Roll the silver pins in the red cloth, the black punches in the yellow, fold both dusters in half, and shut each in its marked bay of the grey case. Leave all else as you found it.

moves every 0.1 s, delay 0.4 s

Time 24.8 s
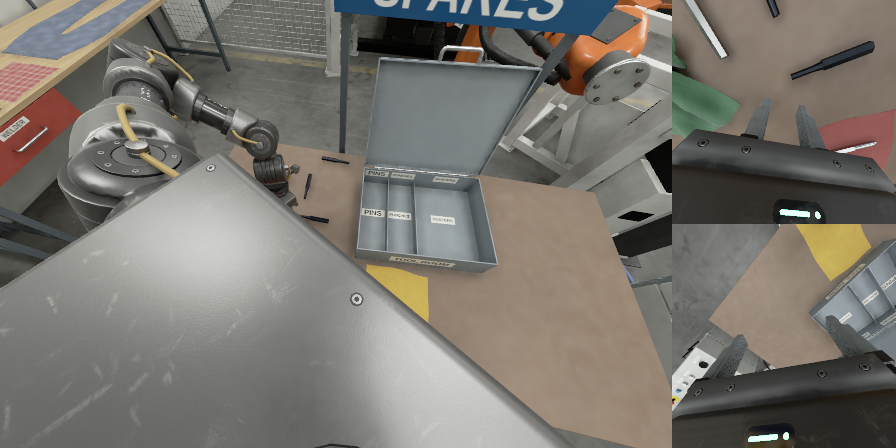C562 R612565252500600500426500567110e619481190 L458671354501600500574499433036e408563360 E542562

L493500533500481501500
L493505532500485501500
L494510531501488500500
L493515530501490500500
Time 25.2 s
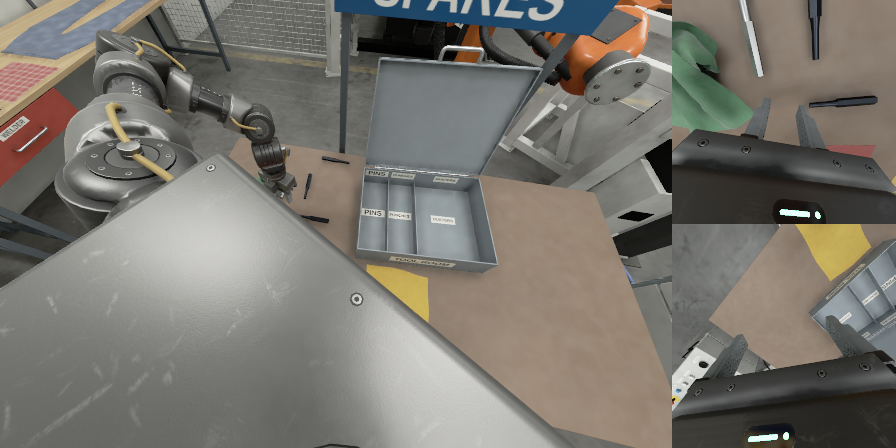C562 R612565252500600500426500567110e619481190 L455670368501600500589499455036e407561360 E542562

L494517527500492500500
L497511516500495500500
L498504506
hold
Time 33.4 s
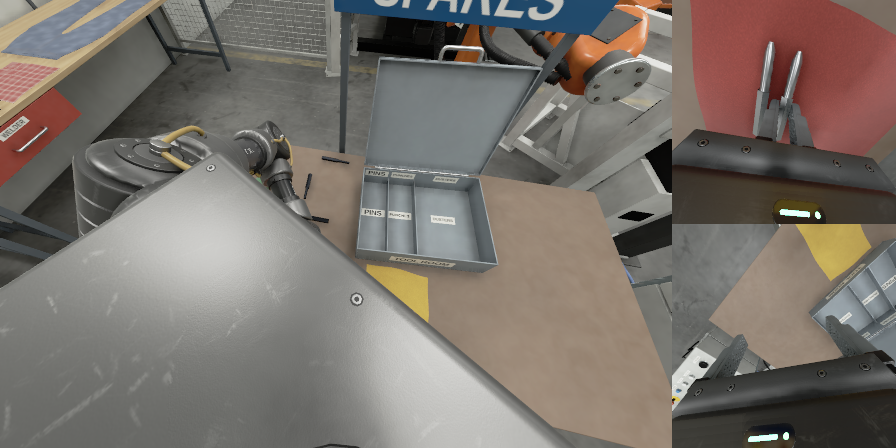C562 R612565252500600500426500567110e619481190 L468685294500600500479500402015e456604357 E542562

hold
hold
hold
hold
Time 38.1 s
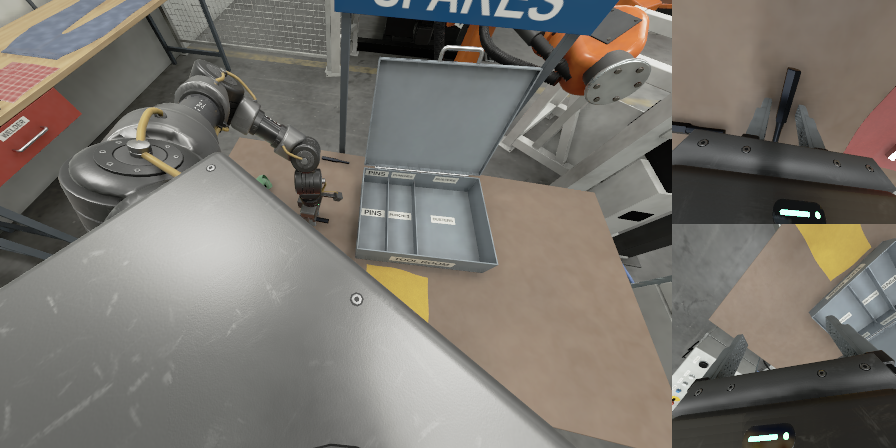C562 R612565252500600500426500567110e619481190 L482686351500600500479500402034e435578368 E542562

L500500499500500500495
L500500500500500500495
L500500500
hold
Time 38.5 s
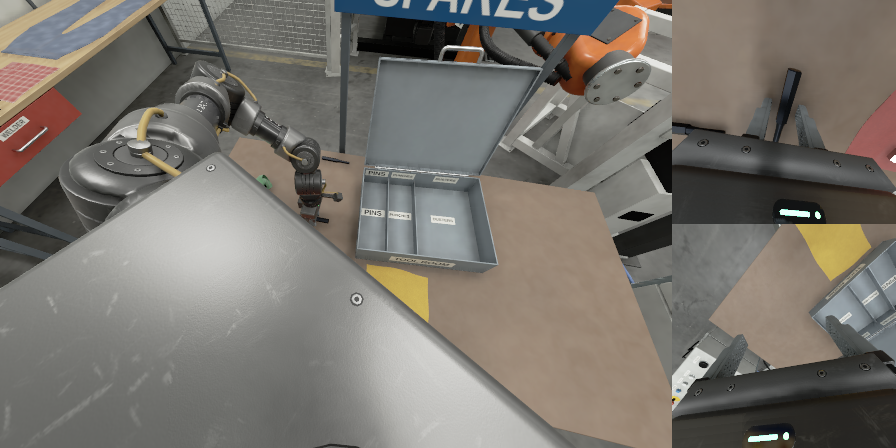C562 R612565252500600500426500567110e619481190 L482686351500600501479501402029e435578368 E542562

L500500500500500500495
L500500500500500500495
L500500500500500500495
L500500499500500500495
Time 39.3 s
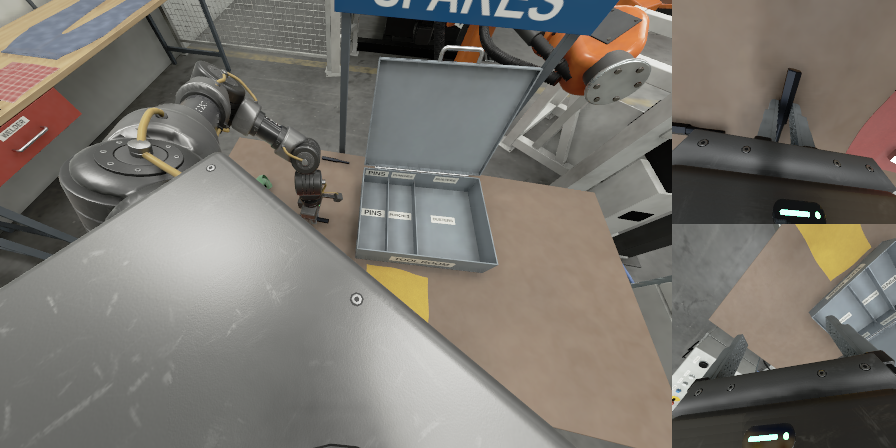C562 R612565252500600500426500567110e619481190 L482686351500600501479501402017e435578367 E542562

L501486497499499500504
L503475493
L505471486
L508474478e512491505
L514483467e525500505
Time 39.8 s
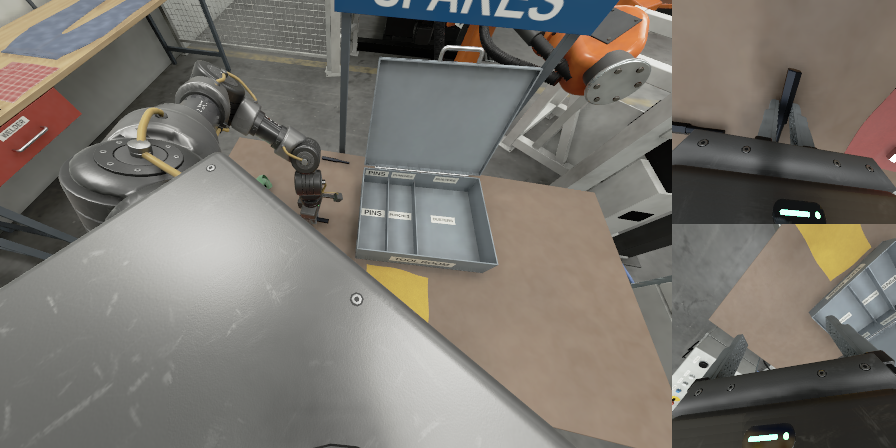C562 R612565252500600500426500567110e619481190 L482683351500600500479500402016e435577368 E542562

L519492459e538509504
L521498454e546516501
L522499454e551517499
L521499453e556519494
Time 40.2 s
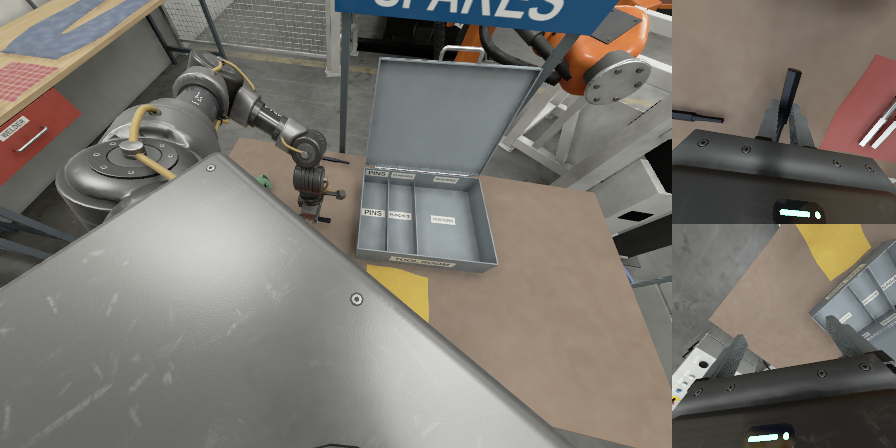C562 R612565252500600500426500567110e619481190 L485673342500600500480500402016e440573370 E542562

L521498454e562516490
L521498454e572508486
L522498455e576504480
L525499456e578499474
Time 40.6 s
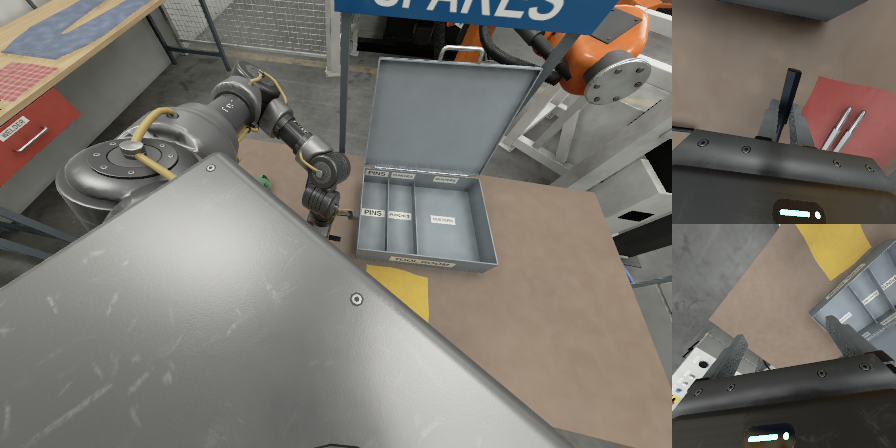C562 R612565252500600500426500567110e619481190 L494672323500600500480500402016e460581369 E542562

L527500458e571500468
L530501460500499500500e562501465
L532502462e557496463
L534502465e550494462
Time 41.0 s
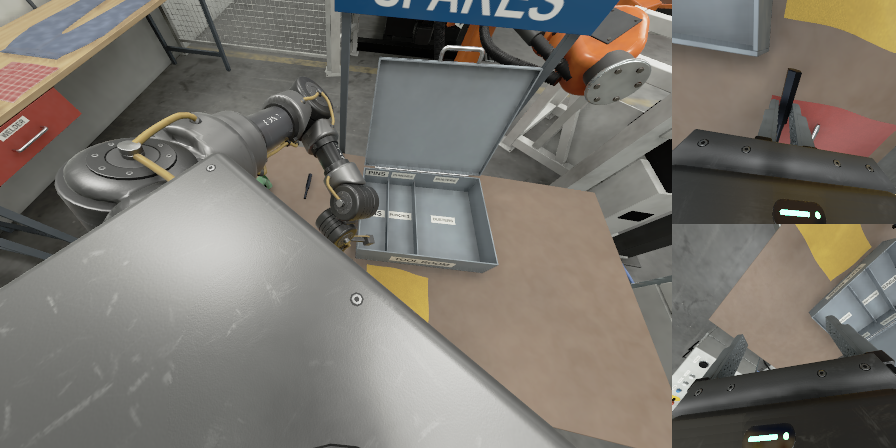C562 R612565252500600500426500567110e619481190 L503672303500600500479500402016e491583360 E542562

L535502465e541498463
L535503465e533502464
L535503464
L535502464
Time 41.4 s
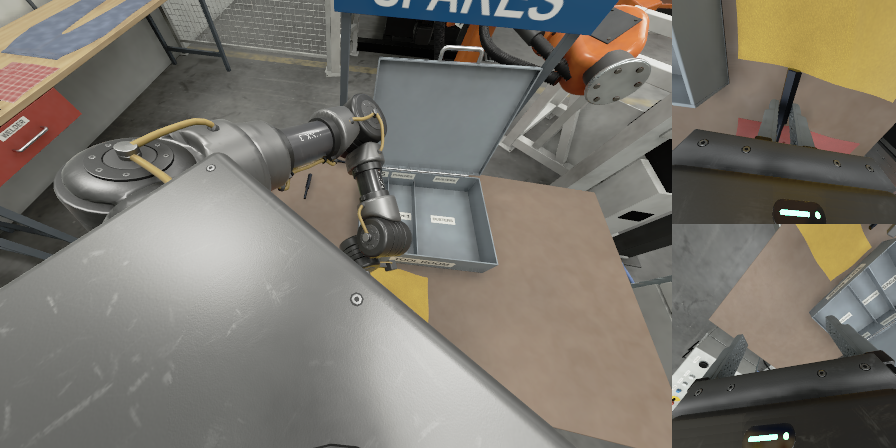C562 R612565252500600500426500567110e619481190 L517673287500600500480500402016e516582344 E542562

L534503465
L530506469
L525509474
L516512483
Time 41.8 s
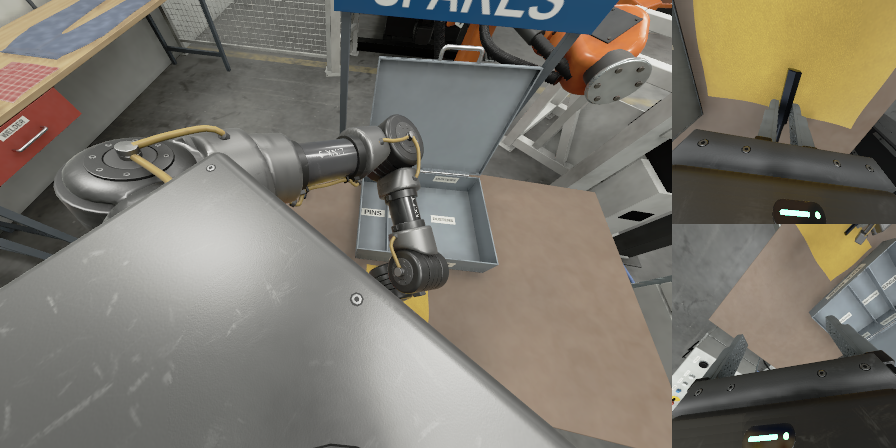C562 R612564252500600500426500567110e618481190 L532674272500600500480500402016e529583329 E542562

L508515491e497515490
L503514497
L500511500
L499506500
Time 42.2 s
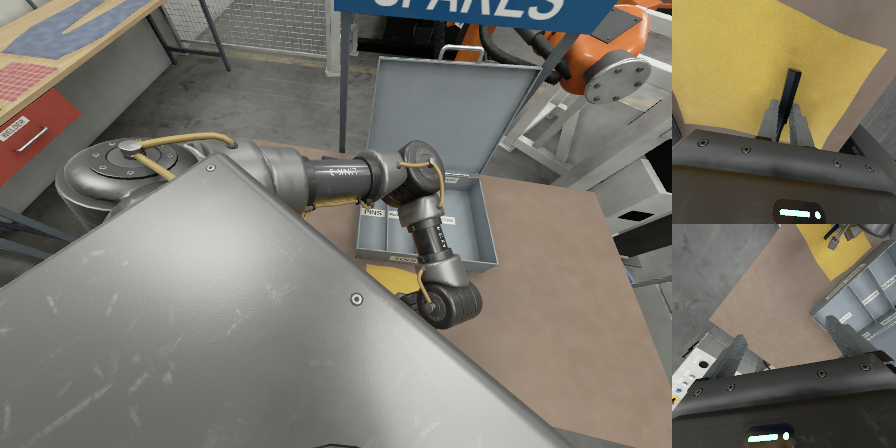C562 R612564252500600500426500567110e618481190 L542678261499600500480500402016e534586317 E542562

hold
L500500500
hold
hold
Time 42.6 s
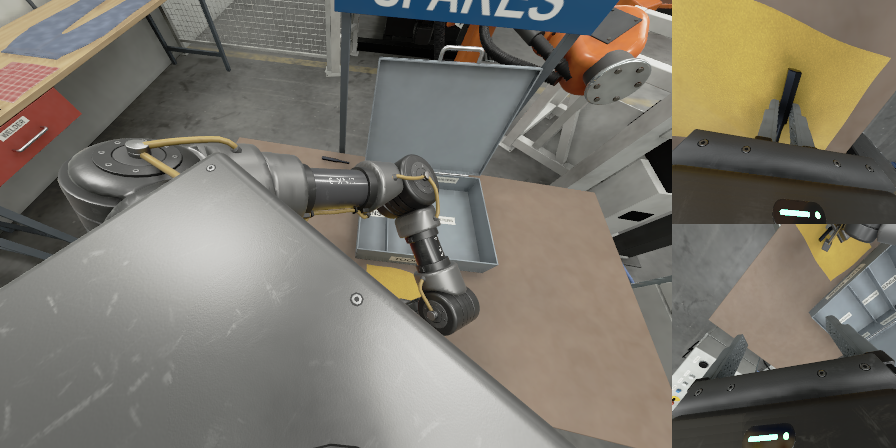C562 R612565252500600500426500567110e619481190 L543683260500600500480500402016e533591315 E542562

hold
L499501500
L500502500
L500502500
L500502500500501500500
L499502500
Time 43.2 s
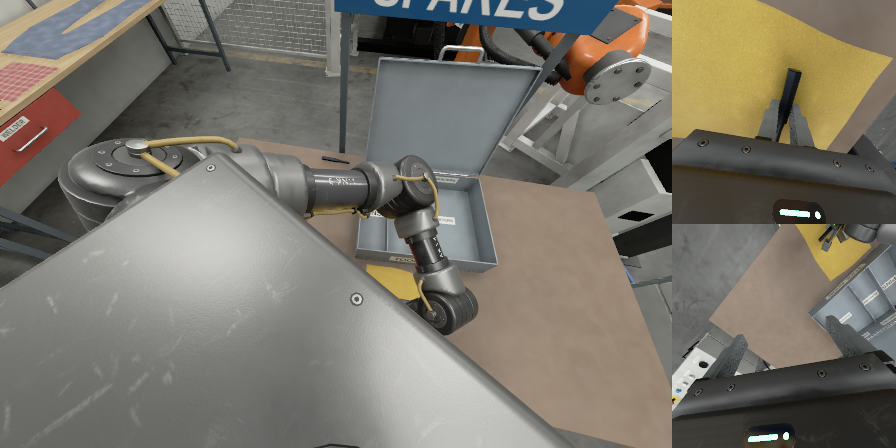C562 R612565252500600500426500567110e619481190 L543684260500600500480500402016e533591315 E542562

L499502500
L500502500
L500502500
hold
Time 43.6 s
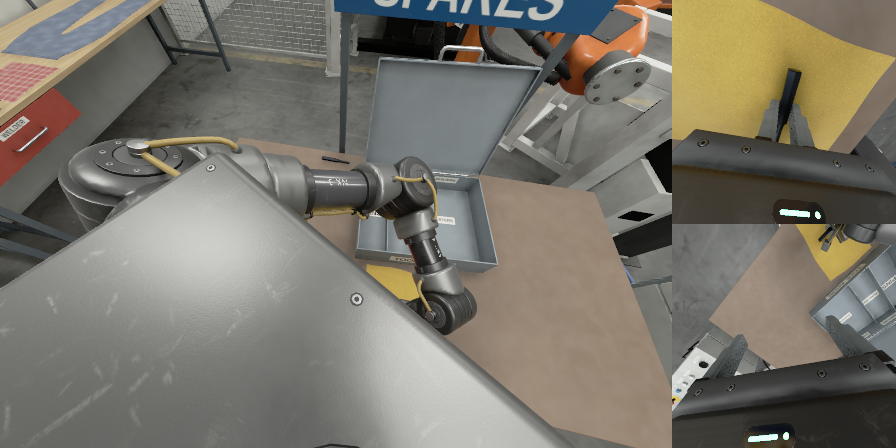C562 R612565252500600500426500567110e619481190 L543685260500600500479500402016e532592315 E542562

hold
hold
hold
hold
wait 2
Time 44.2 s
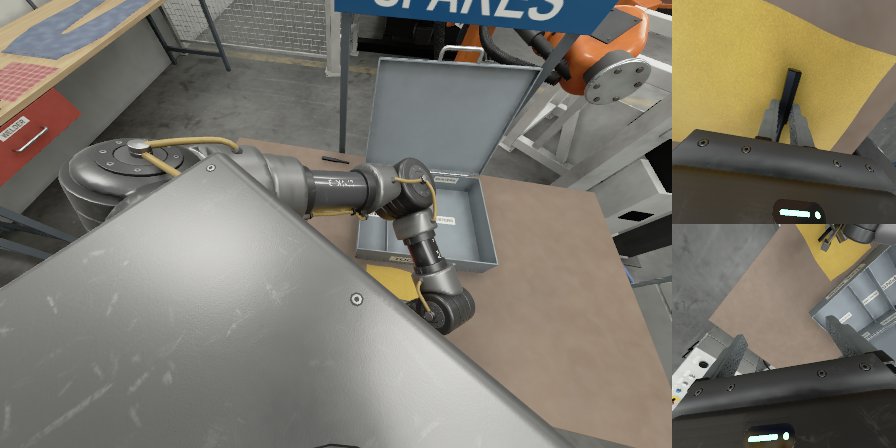C562 R612565252500600500426500567110e619481190 L543685260500600500480500402016e532592315 E542562

L500499500500500500511
L500500500
hold
hold
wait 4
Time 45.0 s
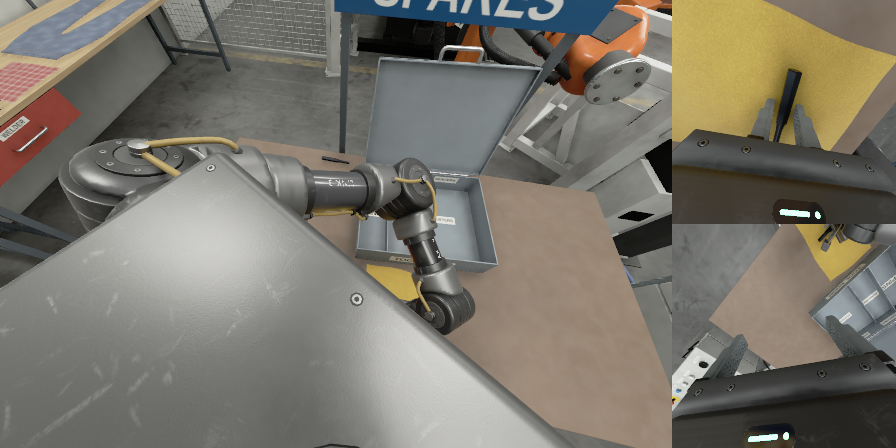C562 R612565252500600500426500567110e619481190 L543685260500600500480500402027e532592315 E542562

hold
L499488501
L497476502501499500500
L492473508501497500500
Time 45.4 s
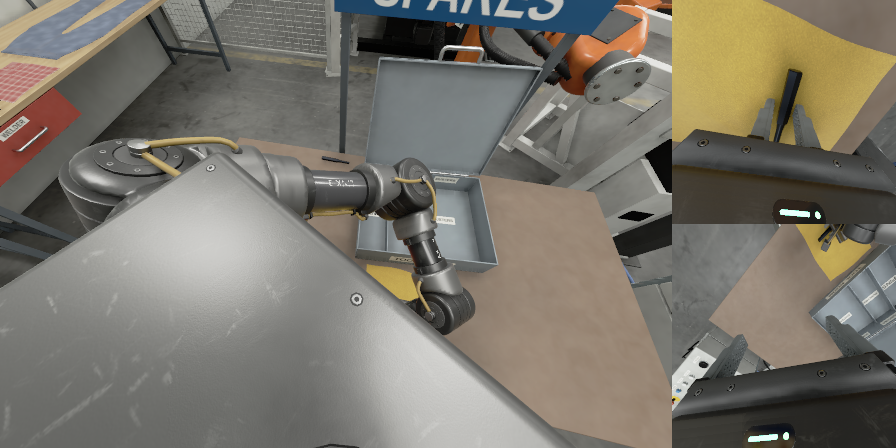C562 R612565252500600500426500567110e619481190 L543685260500600500480500402027e532592315 E542562

L484477515500494500503e500481518
L474484526500491500500e493483528
L466491533500488500506e490482531
L462495536500487500500e485486534
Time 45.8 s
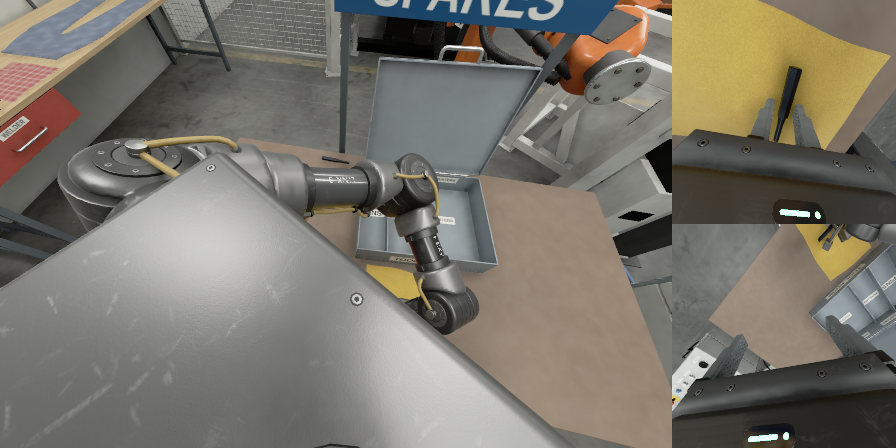C562 R612565252500600500426500567110e619481190 L542679261500600500481500402027e534588317 E542562

L462495537500486500500
L462495536500486501500
L462495536500487501505
L462496536500487500500
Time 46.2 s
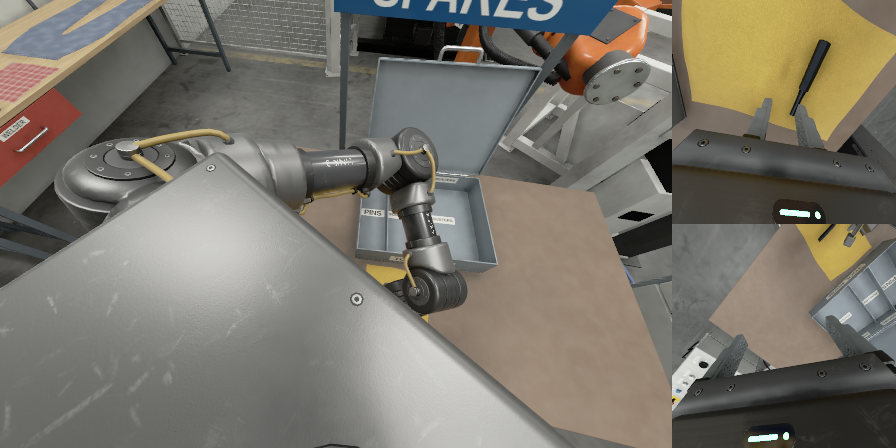C562 R612565252500600500426500567110e619481190 L531673272501600500495501400033e530580330 E542562

L463496536500487500500
L464496538500486500500e453492539
L468497540500485500500
L473498544500484501500
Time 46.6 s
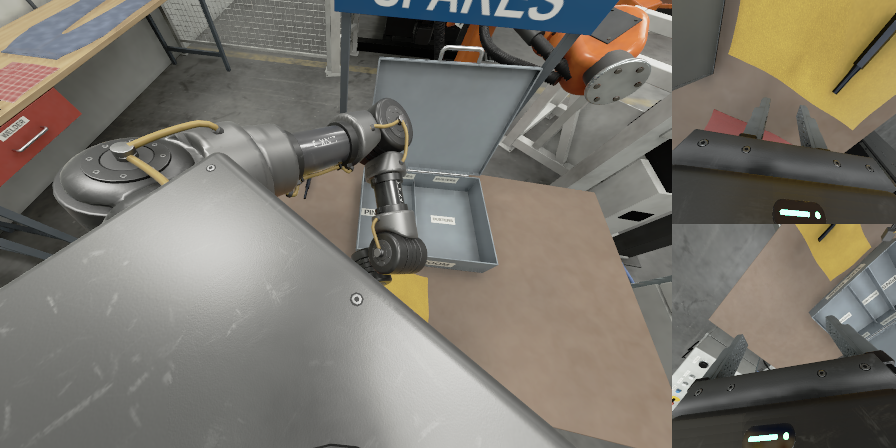C562 R612565252500600500426500567110e619481190 L515671288501600500515500401038e516579346 E542562

L479500547500482501500e421494534
L482501550500482500500
L481501550500482500500
L482500549500482499500
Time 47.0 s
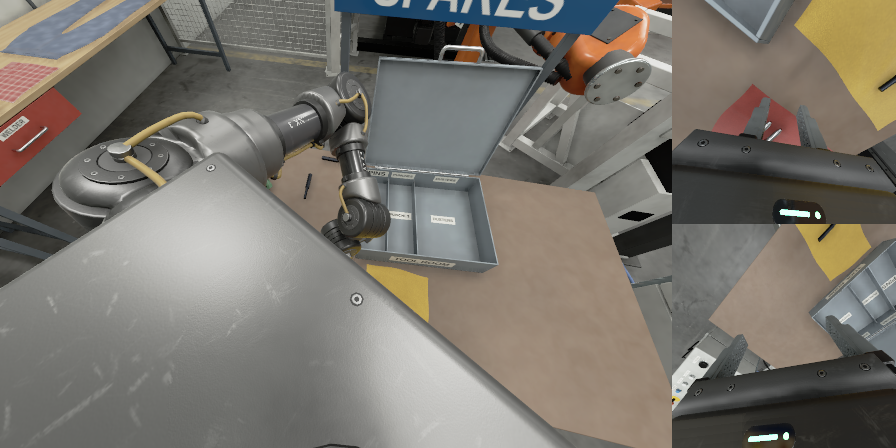C562 R612565252500600500426500567110e619481190 L501669304501600500535500406038e492575363 E542562

L483500548500482500500
L483500549500482500500
L484500549501482500500
L483500549501482500500
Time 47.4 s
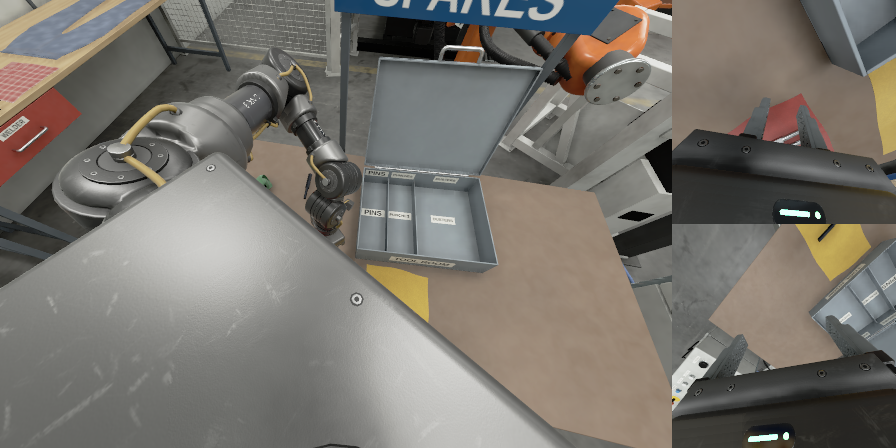C562 R612565252500600500426500567110e619481190 L493670325500600500559500419038e460571371 E542562

L483501549500482500500e468487497
L482501549500481500500e473489496
L483500550500481500500e477491496
L483500549500482500500e482495496
